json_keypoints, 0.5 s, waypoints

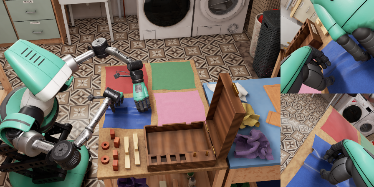R 485 80 39, 1 1 -100, -22 98 1, 25, tips 15 27 124, 21 67 125, 4 67 125, -12 68 122, -28 70 109. L 626 105 38, 17 4 -98, -21 98 0, 26, tips 15 -26 124, 21 -67 125, 4 -67 125, -12 -68 122, -27 -70 109. Base. Camera 852 -935 1171, -15 70 -70, 98 17 -4
{"right": {"points": [483.4, 78.7, 159.5, 489.7, 57.7, 39.3, 479.9, 101.8, 39.6], "thumb": [14.9, 27.1, 123.8], "index": [20.8, 67.3, 125.2], "middle": [4.2, 67.3, 125.0], "ring": [-12.2, 67.6, 121.7], "little": [-27.8, 69.8, 109.0]}, "left": {"points": [604.7, 100.8, 156.0, 620.7, 127.6, 37.9, 630.5, 82.7, 38.0], "thumb": [14.7, -26.4, 124.5], "index": [20.8, -67.4, 125.3], "middle": [4.3, -67.3, 125.1], "ring": [-12.3, -68.0, 121.6], "little": [-27.5, -69.7, 109.3]}, "base": [0.0, 0.0, 0.000]}

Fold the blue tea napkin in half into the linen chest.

{"right": {"points": [483.2, 78.2, 149.5, 488.5, 61.6, 29.5, 480.7, 96.9, 29.7], "thumb": [15.0, 29.5, 123.9], "index": [20.8, 64.5, 125.2], "middle": [3.2, 65.6, 125.0], "ring": [-12.2, 64.6, 121.7], "little": [-27.8, 66.8, 109.0]}, "left": {"points": [605.4, 98.8, 147.0, 621.2, 126.4, 28.8, 631.3, 80.0, 28.9], "thumb": [14.8, -26.2, 125.0], "index": [20.7, -67.7, 125.5], "middle": [4.3, -68.3, 125.1], "ring": [-12.3, -69.0, 121.6], "little": [-27.5, -70.7, 109.4]}}
